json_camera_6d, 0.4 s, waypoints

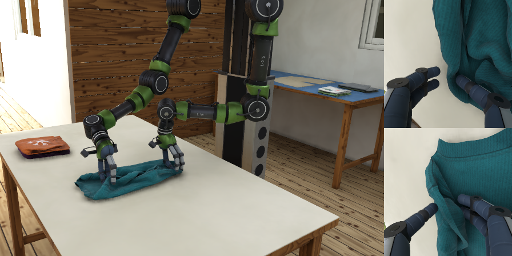R -290 190 1281, 23 95 -19, -51 28 81, 32, tips 0 -25 145, 12 24 147, -12 24 147. L -65 159 1425, 32 94 -13, -55 29 78, 26, tips 0 22 145, 12 -21 146, -12 -21 147. Base. Camera 609, 3 -95 -30
{"right": {"position": [-0.290, 0.190, 1.281], "rotation": [-0.830, 0.088, -0.550, -0.509, 0.284, 0.813], "gripper": 0.032, "thumb": [0.000, -0.025, 0.145], "index": [0.012, 0.024, 0.147], "middle": [-0.012, 0.024, 0.147]}, "left": {"position": [-0.065, 0.159, 1.425], "rotation": [-0.770, 0.183, -0.611, -0.550, 0.294, 0.782], "gripper": 0.026, "thumb": [0.000, 0.022, 0.145], "index": [0.012, -0.021, 0.146], "middle": [-0.012, -0.021, 0.147]}, "base": [0.000, 0.000, 0.000]}

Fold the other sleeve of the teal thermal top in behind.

{"right": {"position": [-0.296, 0.185, 1.287], "rotation": [-0.830, 0.088, -0.551, -0.512, 0.272, 0.815], "gripper": 0.032, "thumb": [0.000, -0.025, 0.145], "index": [0.012, 0.024, 0.147], "middle": [-0.012, 0.024, 0.147]}, "left": {"position": [-0.067, 0.155, 1.426], "rotation": [-0.771, 0.178, -0.612, -0.557, 0.277, 0.783], "gripper": 0.029, "thumb": [0.000, 0.026, 0.146], "index": [0.012, -0.021, 0.146], "middle": [-0.012, -0.021, 0.147]}, "base": [0.000, 0.000, 0.000]}
